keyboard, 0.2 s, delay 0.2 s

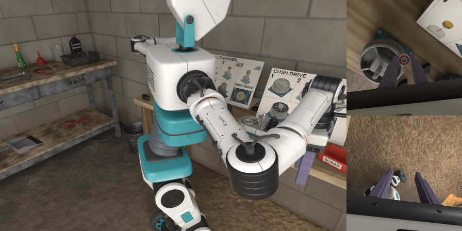R 354 468 508, 0 100 0, -41 0 -91, 58. L 75 506 1449, 0 100 1, 100 0 2, 30. Base. Camera 1460, -2 47 88, 100 3 0

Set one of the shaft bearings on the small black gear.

L> d33 r1 s34 e1 x30
